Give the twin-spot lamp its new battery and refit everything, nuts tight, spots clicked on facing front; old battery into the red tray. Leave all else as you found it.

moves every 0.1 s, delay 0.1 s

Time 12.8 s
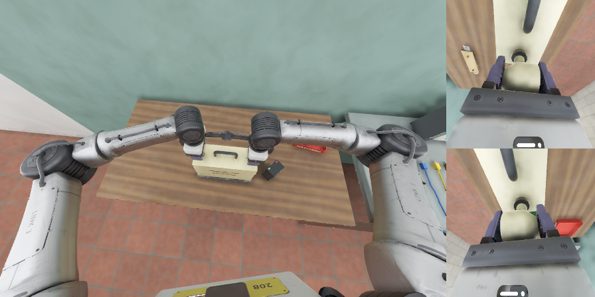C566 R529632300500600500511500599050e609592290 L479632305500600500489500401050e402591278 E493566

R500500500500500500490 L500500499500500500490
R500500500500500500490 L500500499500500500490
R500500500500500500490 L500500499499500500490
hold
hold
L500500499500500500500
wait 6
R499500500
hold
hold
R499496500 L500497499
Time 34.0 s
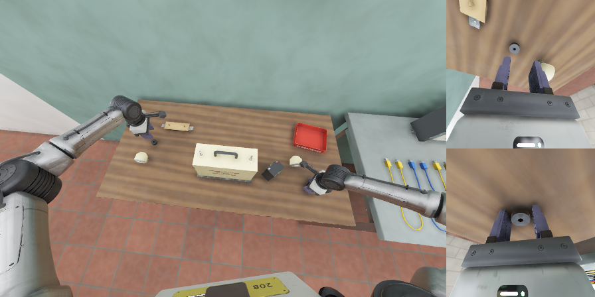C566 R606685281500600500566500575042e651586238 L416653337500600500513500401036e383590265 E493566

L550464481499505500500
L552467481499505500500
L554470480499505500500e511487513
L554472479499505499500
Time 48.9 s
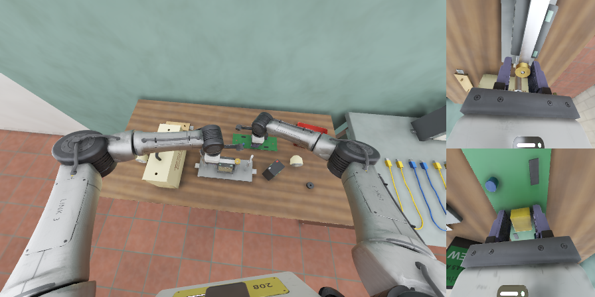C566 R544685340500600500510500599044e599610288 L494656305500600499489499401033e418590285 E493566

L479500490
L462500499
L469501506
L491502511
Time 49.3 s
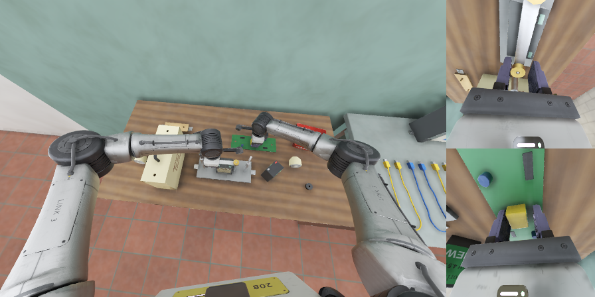C566 R544684341500600500511500599044e599610287 L490656303500600501489501401033e412590283 E493566

L520501509
L537499502
L529499492e521501507
L509499486
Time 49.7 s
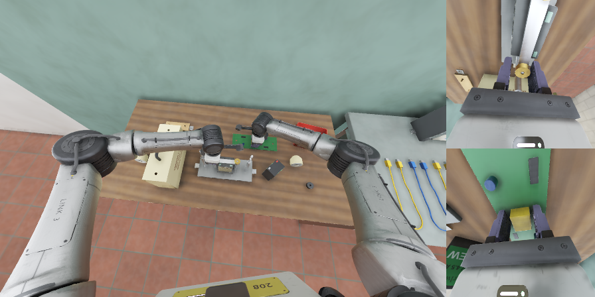C566 R544685341500600500510500599044e599610288 L494656305500600499489499401033e418590285 E493566

L480500490
L462500499
L468501506
L490502511
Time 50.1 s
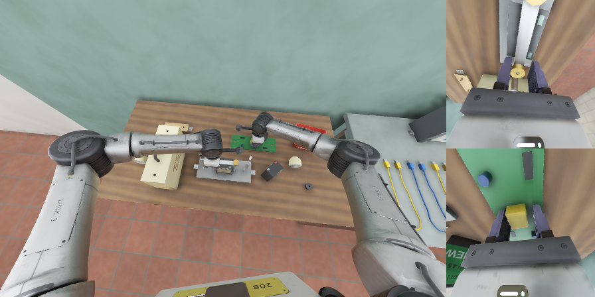C566 R545684341500600500511500599044e599610287 L490656303501600501489501401033e412589283 E493566

L520501510
L537499502
L529499492e521501507
L509499486
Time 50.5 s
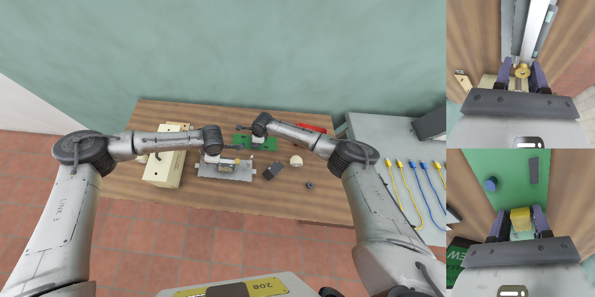C566 R544685340500600500510500599044e599610288 L494656305500600499489499401032e418590285 E493566

L480499490
L462500499
L468501506
L490502512
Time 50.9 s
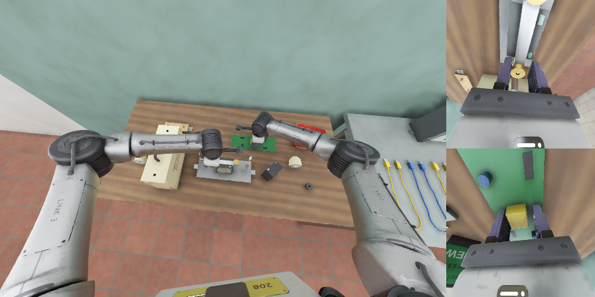C566 R545684341500600500511500599044e599610287 L490656303501600501489501401033e412589283 E493566

L521501510
L537499502
L530498492e521502507
L509499487e504498502
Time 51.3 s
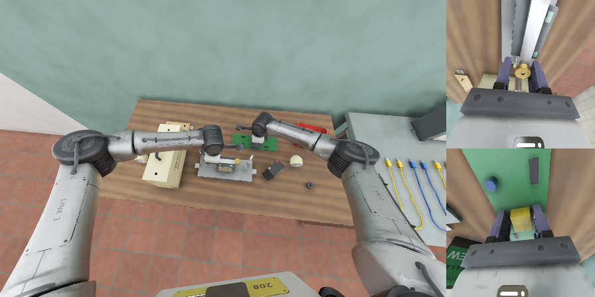C566 R544685340500600500510500599044e599610288 L494656305500600499489499401033e418590285 E493566

L479500490
L462500499
L469502506
L491502511
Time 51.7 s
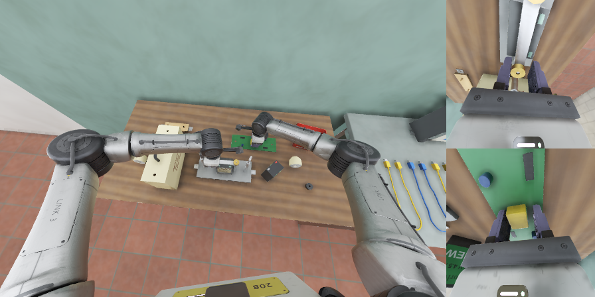C566 R544684341500600500511500599044e599610287 L490655303501600501489501401033e412589283 E493566

L521500510
L537499503
L529499492
L509499487
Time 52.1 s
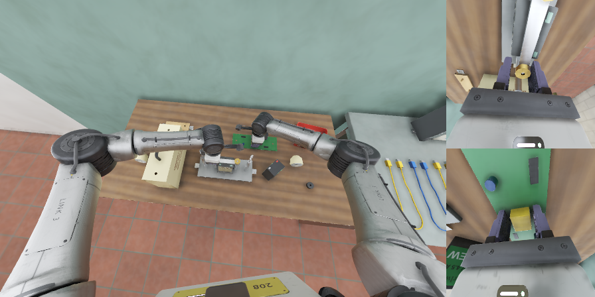C566 R544685340500600500510500599044e599609288 L494656305500600499489499401033e418590285 E493566

L480500490
L462500499e468493490
L468501506
L490502511
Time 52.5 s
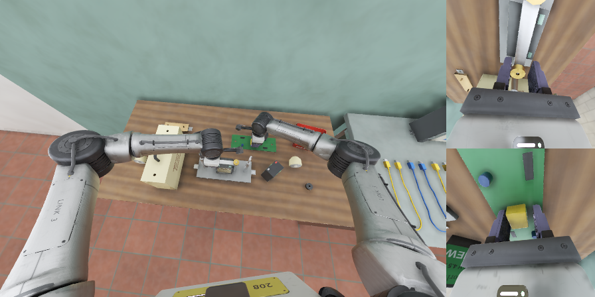C566 R544684341500600500511500599044e599610287 L490655303501600501489501401033e412589283 E493566

L517501510
L531499503
L517497498
L496496497
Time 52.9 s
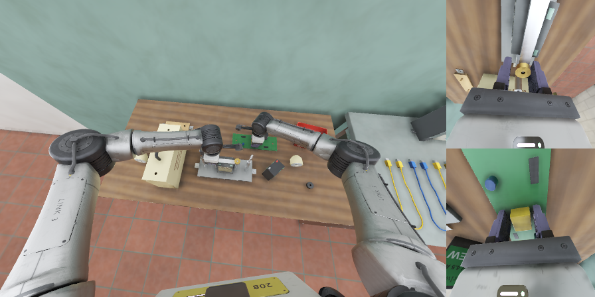C566 R544685340500600500510500599044e599609288 L493656305500600499489499401032e417589285 E493566

L488498496
L494500497
hold
L502500500500500500468
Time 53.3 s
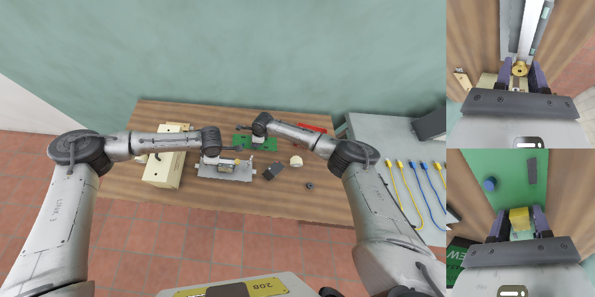C566 R544684341500600500510500599044e599610288 L491655304500600500489500401032e414589284 E493566

hold
L499500500
hold
hold
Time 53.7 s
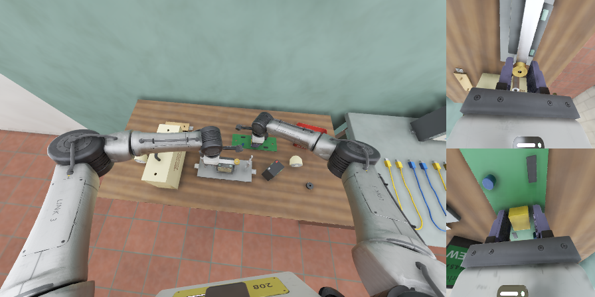C566 R544684341500600500511500599044e599610288 L491655304500600500490500401025e414589284 E493566

hold
L500499499
L500497499
L500495499
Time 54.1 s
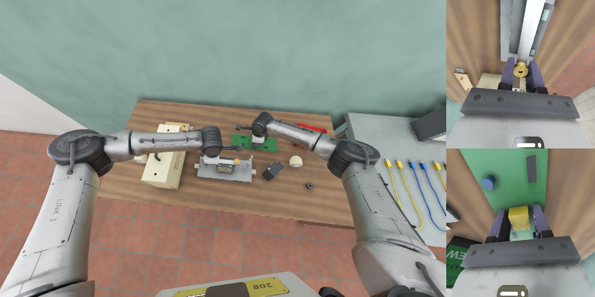C566 R544684341500600500511500599044e599610288 L491655304500600500489500401024e414589284 E493566

L500496499
hold
hold
R500487500500500500490 L500487499
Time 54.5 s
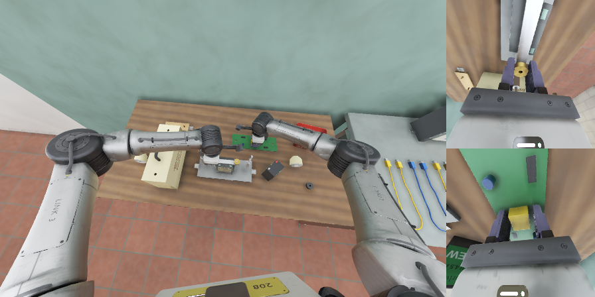C566 R544684341500600500511500599044e599610288 L491654304500600500489500401023e414588284 E493566

R499473499 L500472500
R496459496 L500457500e496474503
R492451490 L500448501e495467503
R488448483 L499441500e495463502
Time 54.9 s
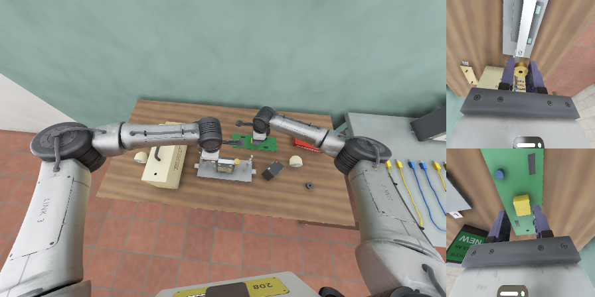C566 R543672339500600501511499599039e602605288 L491640304500600500489500401023e413582285 E493566

R483450476 L496441499
R479452471 L484450497
R478454470e501482506 L470463494
R477456468e498482507 L454479491
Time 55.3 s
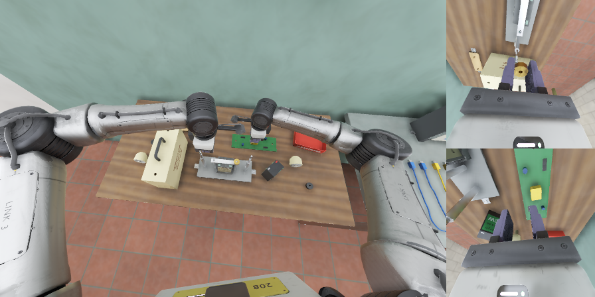C566 R536650329500600501510499599034e607597289 L487617303500600500489500401023e409568284 E493566

R476457467e495484508 L444492489
R475458466e491486509 L439503487
R474460465e488487510 L439509487
R475465466e483488511 L441514488
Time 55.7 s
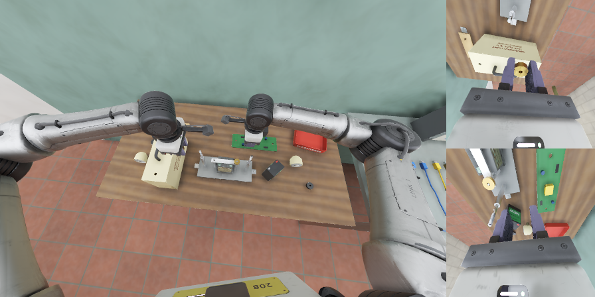C566 R526632315500600501511499599034e605590292 L463615298500600500489500401023e389565272 E493566

R477474468e483492510 L441517488
R482489475e485498507 L442519488
R487507483 L443521488
R494526491 L445525489
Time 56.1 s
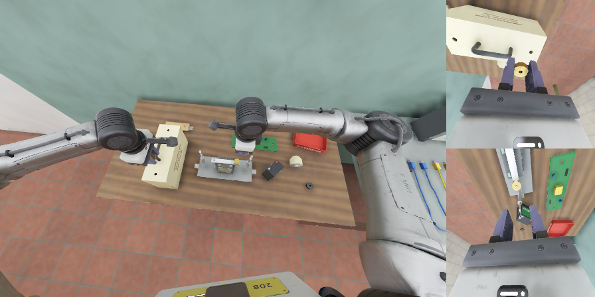C566 R517623303500600501511499599034e599587296 L438622293500600500489500401023e370569253 E493566

R498541497 L447530489
R500550500 L450535490
R500552500 L453539491
R500544500 L459545492
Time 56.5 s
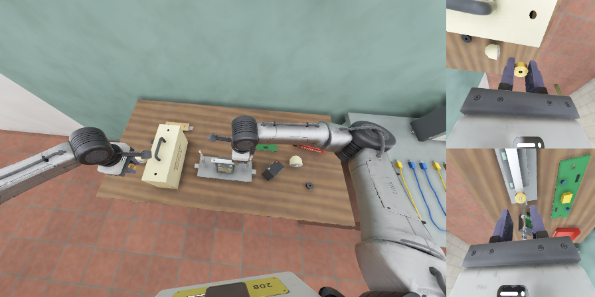C566 R516641302500600500511500599034e597595295 L415636289500600500489500401023e359574234 E493566

R500533500 L464550492e495509482
R501522500 L471554494
R500515500 L478556496
R500508501 L486558497
